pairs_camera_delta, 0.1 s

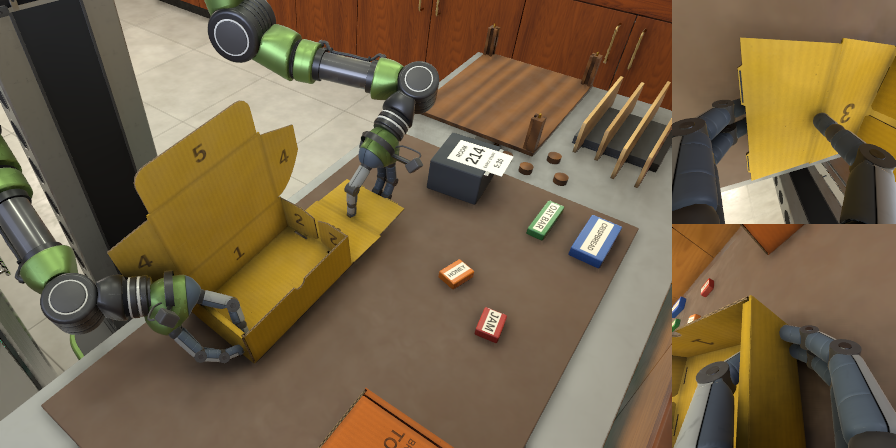R -150 182 807, 79 57 22, -56 82 -11, 6, tips 0 -15 144, 12 4 143, -12 12 146. L 56 -38 1022, -21 85 48, -64 25 -73, 60, tips 0 39 146, 12 -38 146, -12 -38 146. Base. Camera 733, 0 -73 -68

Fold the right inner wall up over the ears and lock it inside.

R: position x=+3 y=-3 z=+3 rotation rx=-5.3 ry=-3.4 rz=+3.6 grip=-6 thumb thumb_x=+0 thumb_y=+20 thumb_z=-9 index index_x=+0 index_y=-17 index_z=-9 middle middle_x=+0 middle_y=-12 middle_z=-5 | L: position x=-4 y=+3 z=-3 rotation rx=-0.1 ry=-0.1 rz=+0.0 grip=+1 thumb thumb_x=+0 thumb_y=+1 thumb_z=-1 index index_x=+0 index_y=+0 index_z=+0 middle middle_x=+0 middle_y=+0 middle_z=+0 | base forward=+0 left=+0 turn_left=+0.0
